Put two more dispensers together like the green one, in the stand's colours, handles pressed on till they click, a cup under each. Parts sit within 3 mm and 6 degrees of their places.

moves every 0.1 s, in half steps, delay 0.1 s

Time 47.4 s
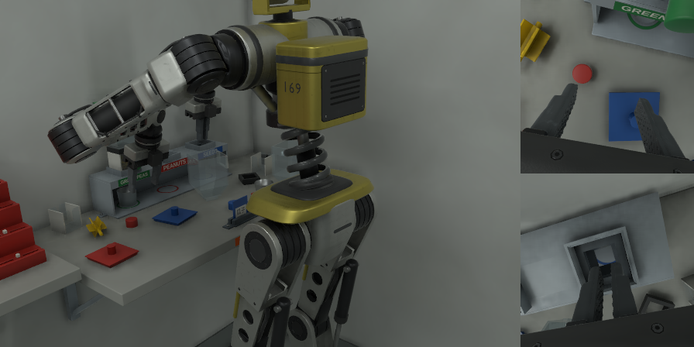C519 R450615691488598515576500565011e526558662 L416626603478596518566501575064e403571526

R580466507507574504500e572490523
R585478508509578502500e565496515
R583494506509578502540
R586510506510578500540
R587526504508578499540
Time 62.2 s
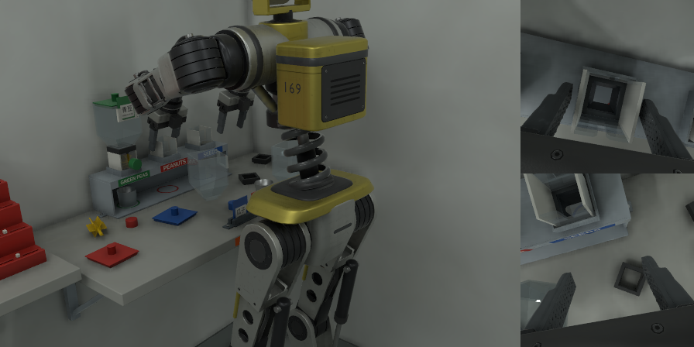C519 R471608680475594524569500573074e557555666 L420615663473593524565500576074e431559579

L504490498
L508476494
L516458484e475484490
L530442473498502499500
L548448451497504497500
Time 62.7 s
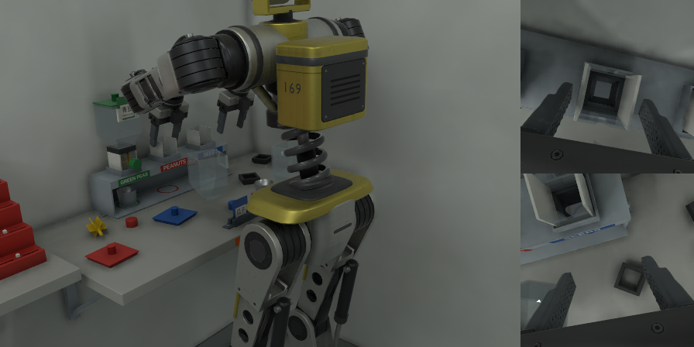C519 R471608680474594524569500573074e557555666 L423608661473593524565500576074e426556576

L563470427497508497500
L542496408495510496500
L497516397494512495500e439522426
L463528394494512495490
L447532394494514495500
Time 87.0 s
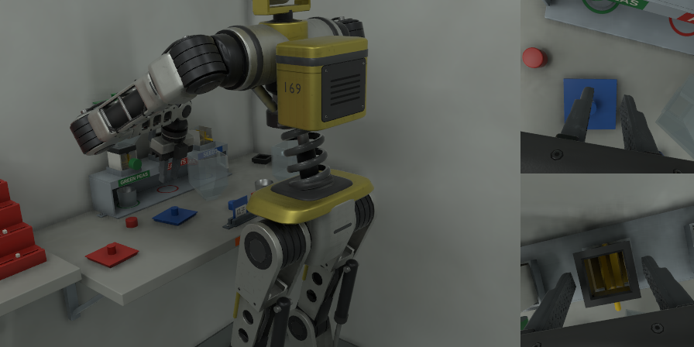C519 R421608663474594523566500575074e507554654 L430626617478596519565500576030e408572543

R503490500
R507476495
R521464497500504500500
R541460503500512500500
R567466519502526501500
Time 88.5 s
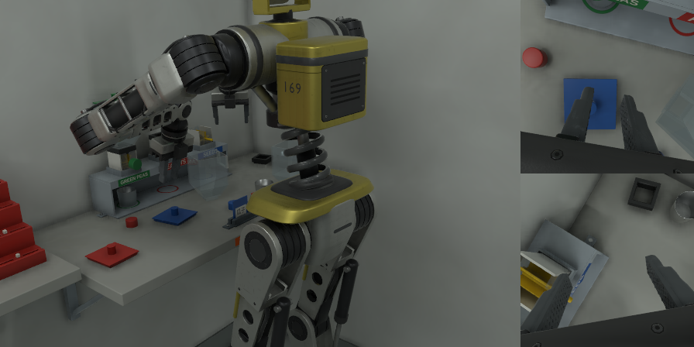C519 R475608694502590545600500496082e546554667 L431626617478596519565500576030e408572543

R550566580506540499500
R547566578506540499500
R546566577504538498500
R541566570504532498500
R534564556504522498500
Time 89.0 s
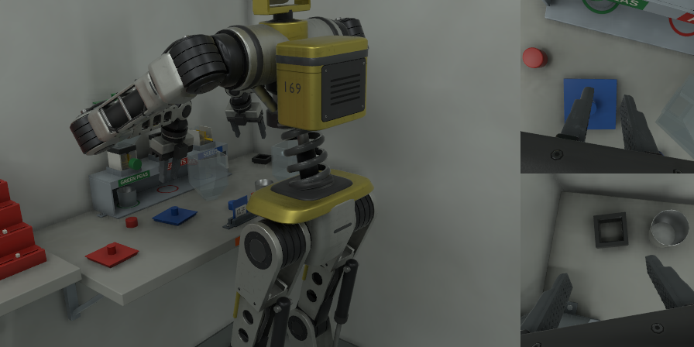C519 R489627716520587544592499460082e542561665 L431626617478596519565500576030e408572543

R522554542503512500500
R512540526
R504522514
R499508504500500500500
hold
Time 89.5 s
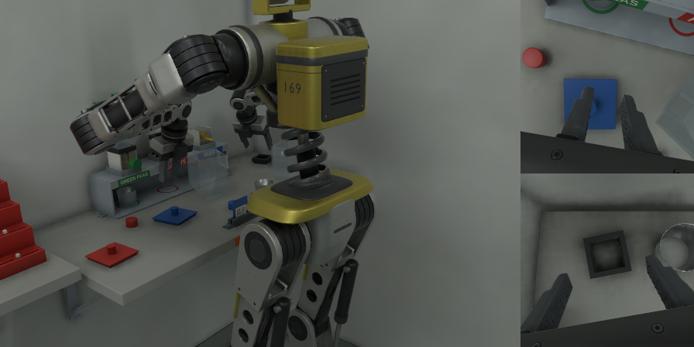C519 R493636723523587544589499455082e538565663 L431626617478596519565500576030e408572543

hold
R500500500
R502508504
R507520511502500501500
R509534518
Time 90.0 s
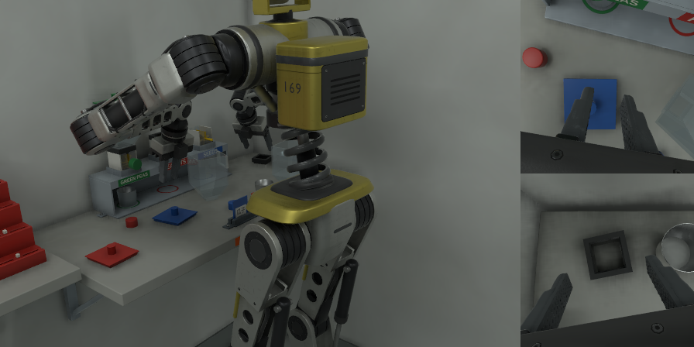C519 R493638724523587544589500455082e537565662 L431626617478596519565500576030e408572543

R511544522
R511544522
R509536518
R507522511
R502508504
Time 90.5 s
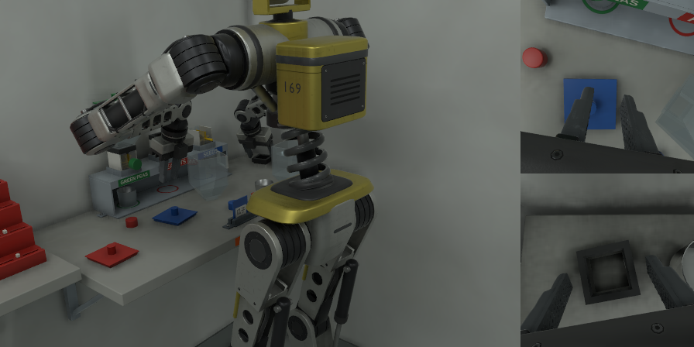C519 R496648729523587544589500455082e530570658 L431626617478596519565500576030e408572543

hold
hold
R500498500501500498470
hold
hold
hold
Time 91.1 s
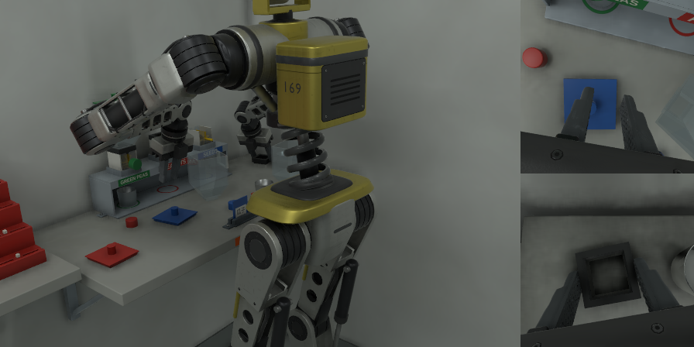C519 R496648729523586545589500455057e529570658 L431626617478596519565500576030e408572543

hold
R500500500500500500493
R500500500500500500504
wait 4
R500482500
R496462499499498502500e530476520
R484436492499488502500e545464527
R468420479500476500500e552462528
R448412465500462500500
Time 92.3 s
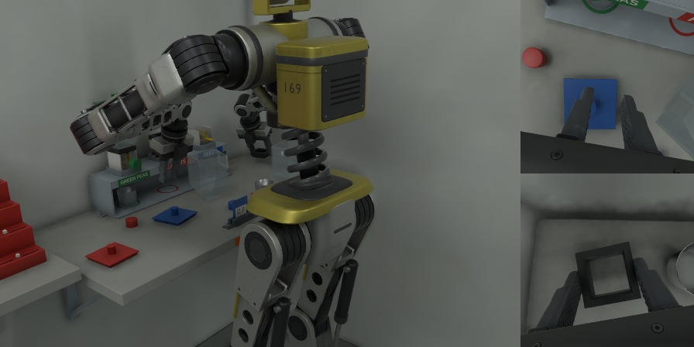C519 R493637727519587546592500461057e539563663 L430626617478596519565500576030e408572543

R434410454500452500500
R427410450500446500500
R424414448500444500500
R418420443500440500500e502466510
R412428437500434500500e494468508
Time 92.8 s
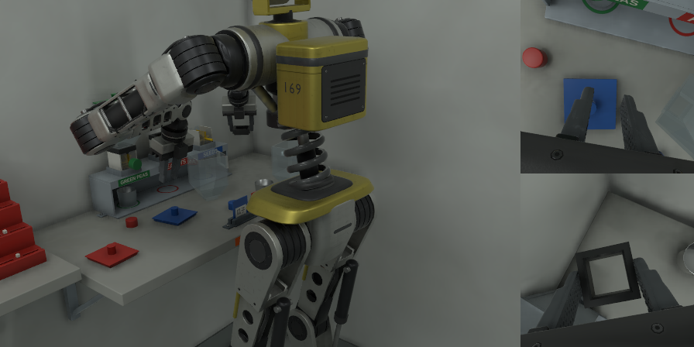C519 R474613714495586550600500508057e545554667 L431626617478596519565500576030e408572543

R407442431498430499500e483476504
R402456427498428499500e476484501
R408472432500430500500e470494499
R422488438499440502500e471498497
R452510461499462502500
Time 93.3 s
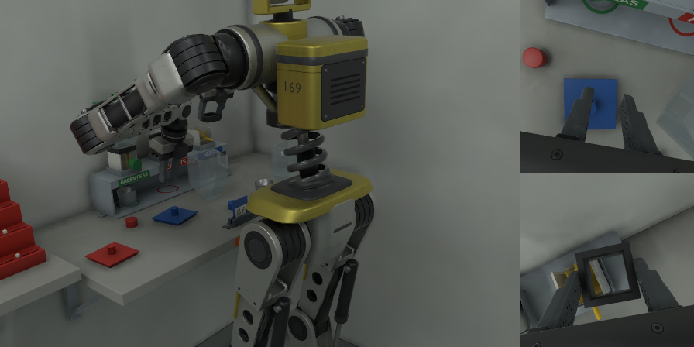C519 R449601695467587537574500567057e539550667 L430626617478596519565500576030e408572543

R480524486500484500500
R497522497500496500500
hold
hold
R500500500
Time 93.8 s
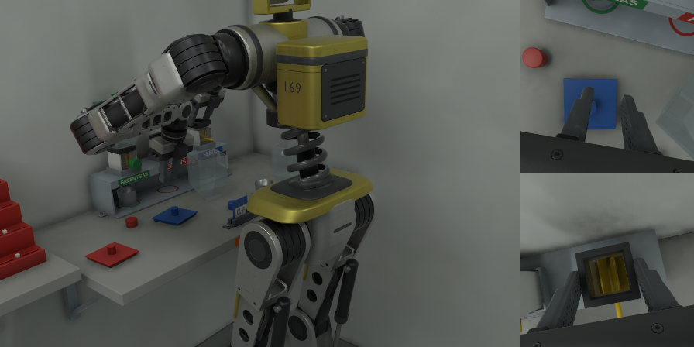C519 R445604691462587532565500576057e537551667 L431626617478596519565500576030e408572543

hold
R500506500
R500512500
R500514500
R502512501502502501500
hold
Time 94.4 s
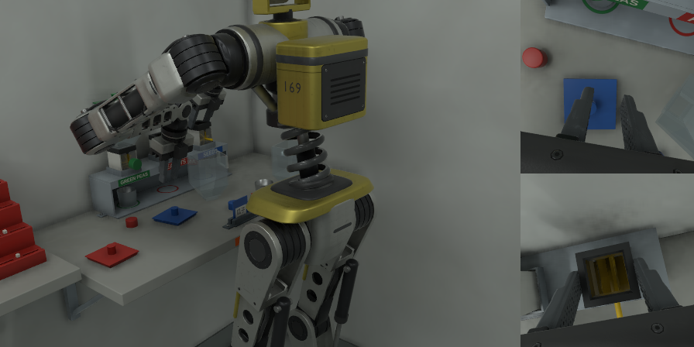C519 R445607691462587533565500576057e537553667 L431626617478596519565500576030e408572543

R500502500
hold
hold
R500502500500500500517 L510500488502502501500
R501498498 L524500474503504503500
R507488495 L539500459503504505500
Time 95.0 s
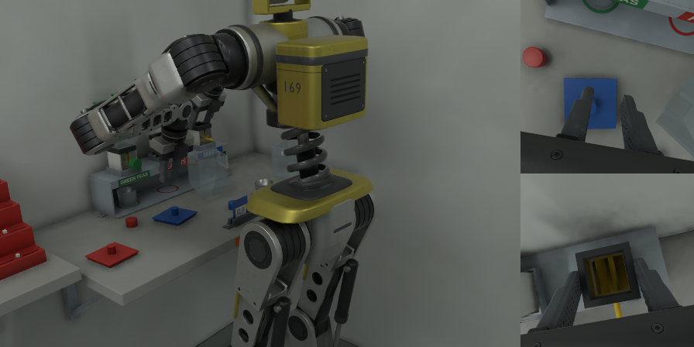C519 R445607691462586533566500575074e537553667 L432626615477595520566500575030e408572541

R512474489500498500500 L548500451505506507500e498510480
R520466470498486499500 L541500456506506505500e498506483
R526464449498470496500 L528500469
R527478429496448492500 L516500484502502501500
R527496414495430491500
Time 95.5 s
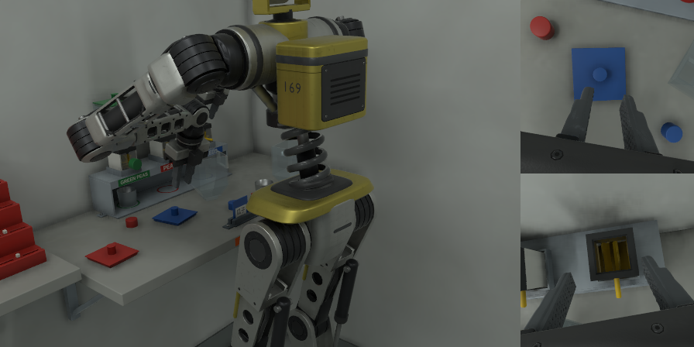C519 R450600683459587526552499585074e546549668 L442625605475593525569499573030e408575537

R528504406496422489500
R529504405497422487536e522490502
R531504406497422487500e509488502
R531506409499424489500
R521522421500436490500
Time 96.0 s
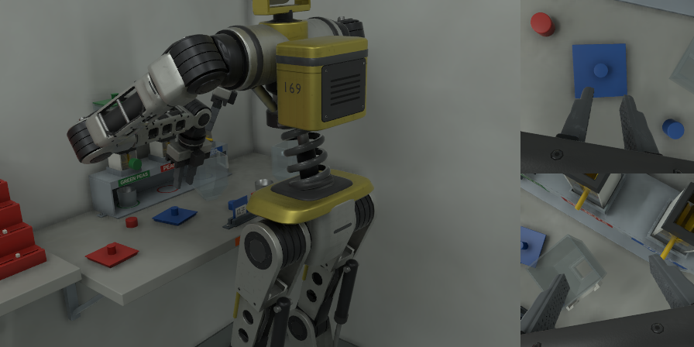C519 R458600657462592494482499598110e551548669 L442625605474593525569500572030e408575537

R510538438502452491500
R499540463501474496500
R496532483500490500500
R495518496500498500500
hold
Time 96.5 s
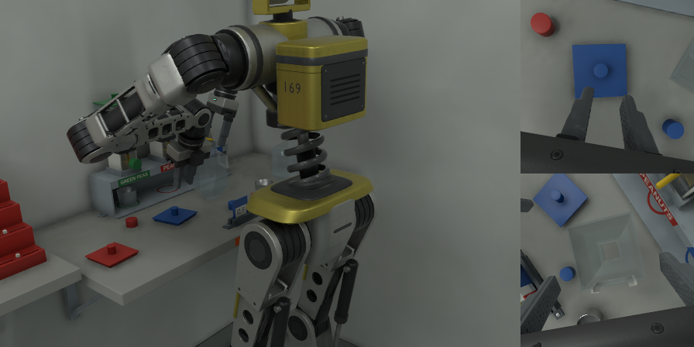C519 R460609645470594484453500588110e547551668 L442626605474593525569500572030e408575537

R500500500
hold
R500502500
R496512499
R493524496
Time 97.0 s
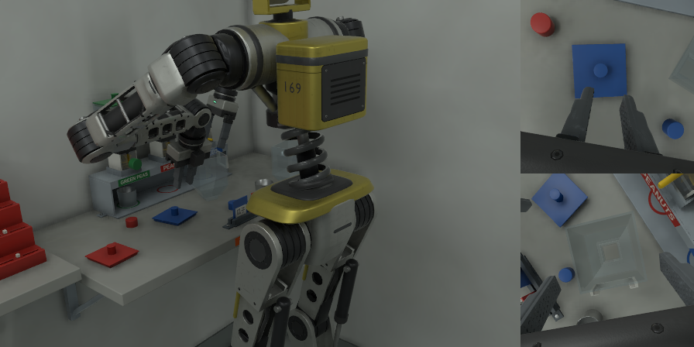C519 R459610645470594484453500588110e547552668 L442626605474593525569500572030e408575537

R488542493
R484554492500502500500
R482554490
R485548493
R489536494
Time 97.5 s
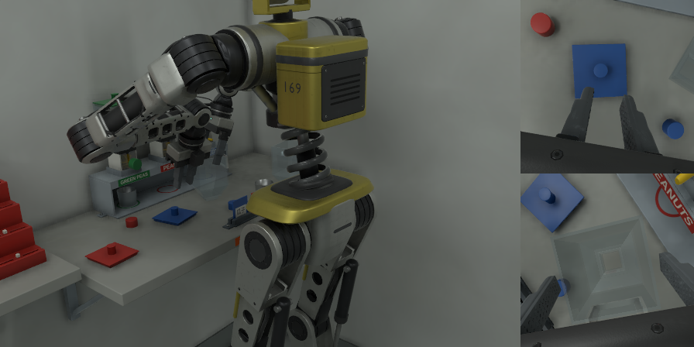C519 R455623643470594484454500589110e542559665 L442626605474593525569500572030e408575537

R491524495
R496512499
R500504500
hold
hold
R500500500500500500475
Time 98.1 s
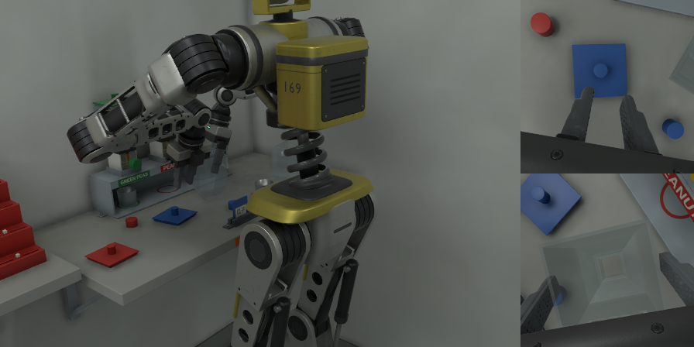C519 R454627643469594484454500589110e540560665 L442626605474593525569500572030e408575537

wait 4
R500500500500500500494
hold
hold
R500482500e496486505
R497462500500502500500
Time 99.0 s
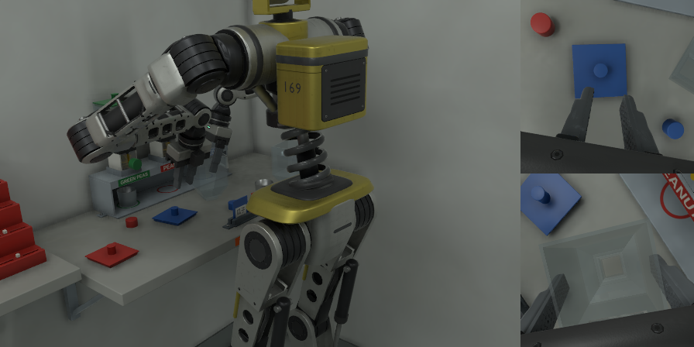C519 R454626643470594484454500589090e540559665 L442626605474593525569500572030e408575537

R489436504500512500500
R481416508500526500500
R467402515500546500500
R456396518500562500500
R449394520500568500500e450450501
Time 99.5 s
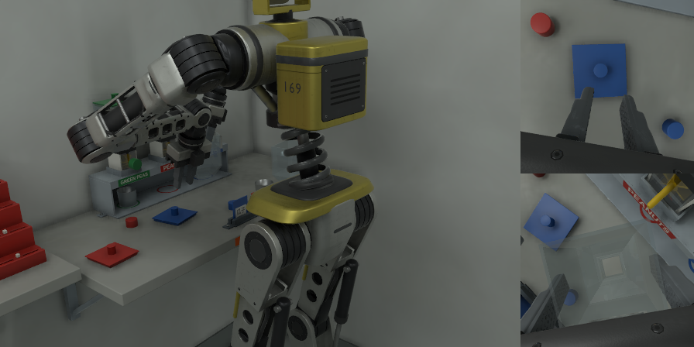C519 R449605645467594493479500598090e536550667 L442626605474593525569500572030e408575537

R451394522500570500500e441444496
R452392520500572500500
R450396523500570500500
R440418538500562500500
R428446552502554501500
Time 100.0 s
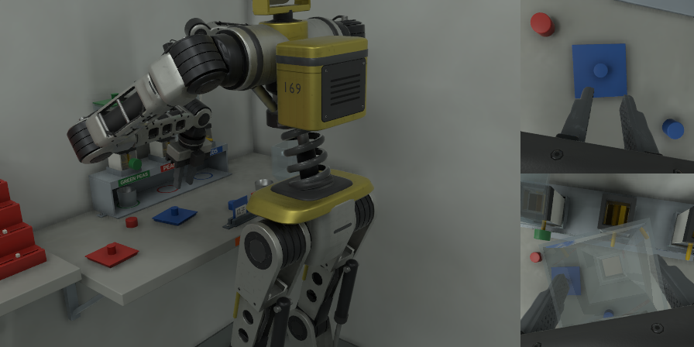C519 R435576651470594515544500590090e517536663 L442626605474593525569500572030e408575538

R430488556502538501500
R441520550502522501500
R465536533
R486536514502502501500
R496522505
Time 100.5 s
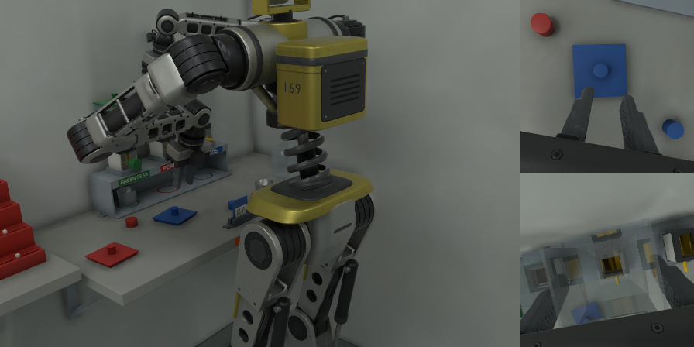C519 R420577663475594523565500576090e505536656 L442626605474593525569500572030e408575538

R500508500
hold
R502500501
hold
hold
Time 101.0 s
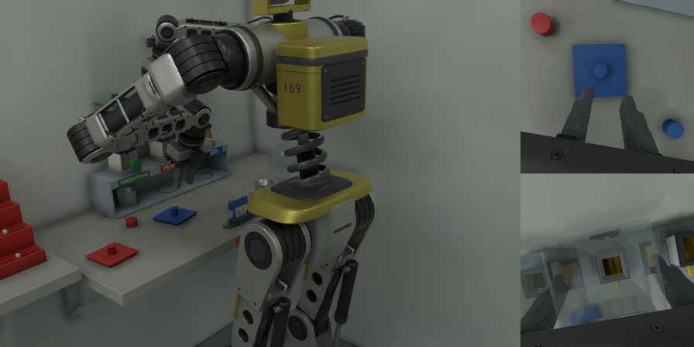C519 R420579664474594523565500576090e505537656 L442626605474593525569500572030e408575537

R500506500e502496501
R501512498
R501514498497500500500
R500516500
R500516500
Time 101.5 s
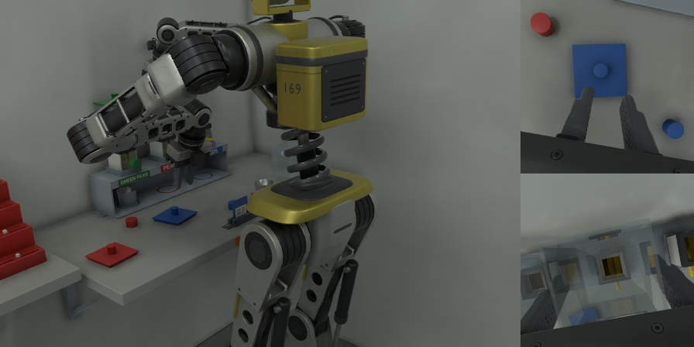C519 R420582663474594522565501576090e506538656 L442626605474593525569500572030e408575538

R501512498
R501506498
hold
hold
hold
R500502500500500500520
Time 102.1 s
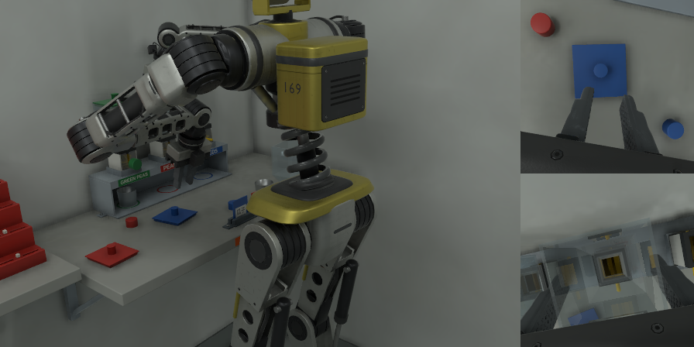C519 R420584663474594522565500576090e506539656 L442626605474593525569500572030e408575538

hold
hold
hold
R500498500
R504486495
R509468492
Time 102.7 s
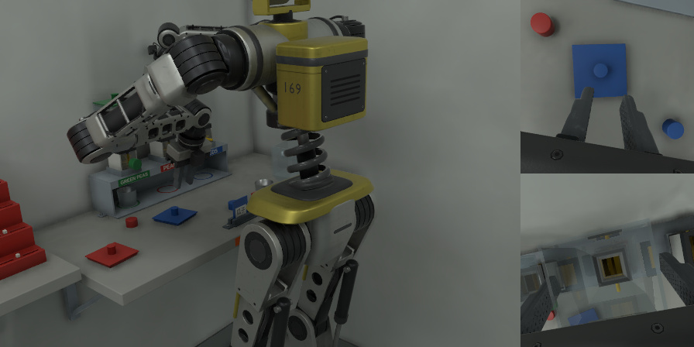C519 R420584663474594522565500576110e506538656 L442626605474593525569500572030e408575538

R516448487
R526438478
R546448460
R563468446502500501500e548486527
R565514453505500507500e554508529
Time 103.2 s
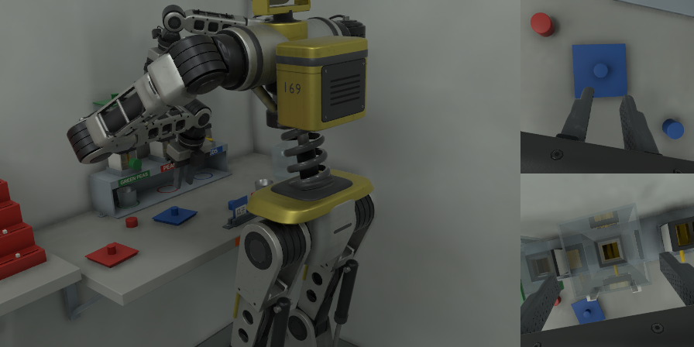C519 R429571656473594522565501576110e514533661 L442626605474593525569500572030e408574537

R554558466510500510500e553530523
R533582488510500510500
R514578501510500510500
R506560505506498508500
R505538504503498505500
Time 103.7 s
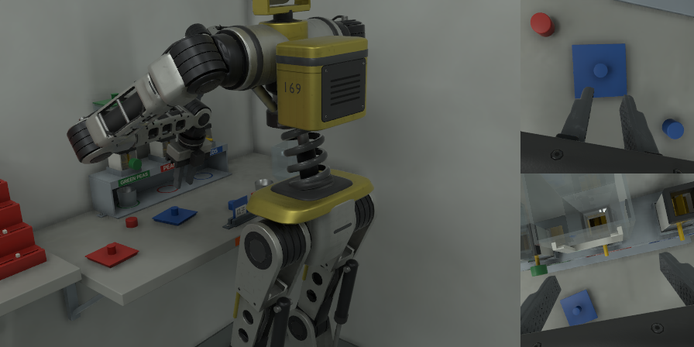C519 R439587651465589530565500576110e524543665 L442626605474593525569500572030e408575537

R503520503503500503500
hold
hold
hold
hold
R501500498
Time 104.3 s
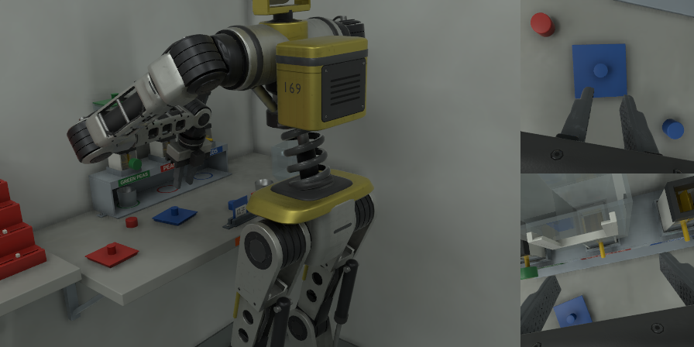C519 R439590651463587531565500576110e525544665 L442626605474593525569500572030e408575537

R504502495497498500500
R506506492493498499500e506514499
R509508489490498500500e513526500
R514512486490496500500e514532499
R518512484487496500500e520538498
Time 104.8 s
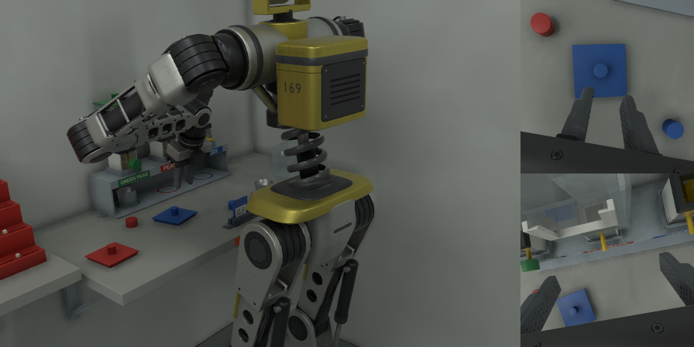C519 R441592649463589525563505577110e527549665 L442626605474593525569500572030e408575537

R523512485487496500500e528546497
R529514487484496500500e534552494
R535514490484496500500e538552492
R541516495484496500500e544558487
R547516500484496500500e550558484
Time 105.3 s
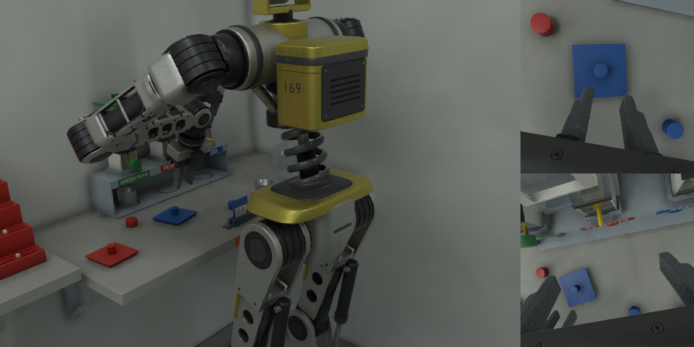C519 R450596645462592510560516578110e537563663 L442626605474593525569500572030e408575537

R553516505487498500500e555554481
R559516510488500498500e559550479
R567518513490500500500e566548474
R573518516493500499500e568544471
R579518521495500496500e570536469
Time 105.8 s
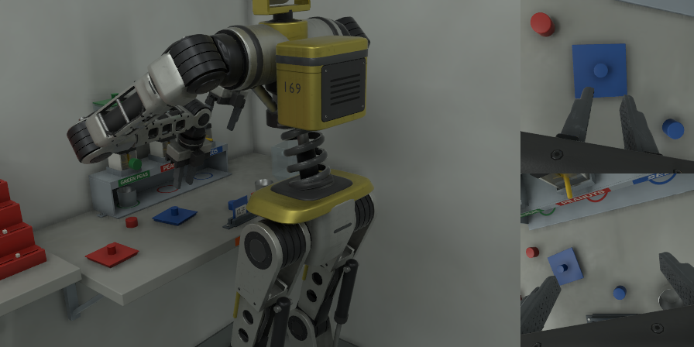C519 R467600648462592500559524577110e555577657 L442626605474593525569500572030e408575537

R582518523498500493500e569528466
R586516522501502493500e569520466
R587514520502500491500e569514466
R586512519503500490500e564508467
R584508518506500489500e561500470
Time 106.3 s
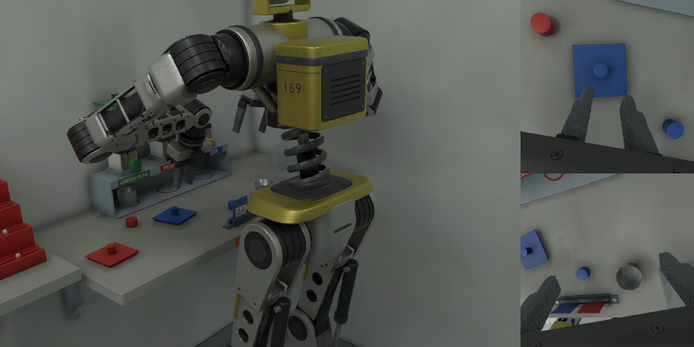C519 R491604654468595500561520577110e574582647 L442625605474593525569500572030e408575537

R581504515507498488500e557496472
R576502511507496488500e550492474
R570500509507496488500e545488477
R562498507507496488500e538488482
R552496506507496488500e530486486
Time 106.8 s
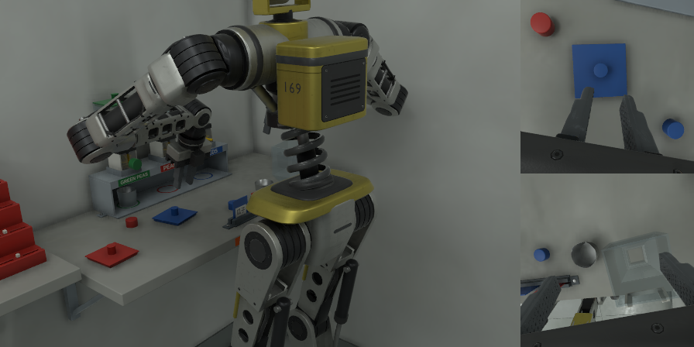C519 R511604657478597506560508579110e588579640 L442626605474593525569500572030e408575537

R545496506506496489500e526486488
R536496504505496491500e520488491
R527496502504498493500
R517498501
R508500499500500497500
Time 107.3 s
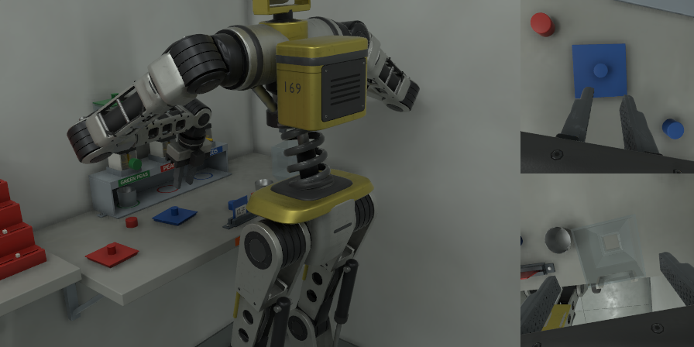C519 R520603658485598510558500581110e594576638 L442626605474593525569500572030e408575537

hold
hold
R497516503e507490501
R495534503e514482501
R493554505e511496493
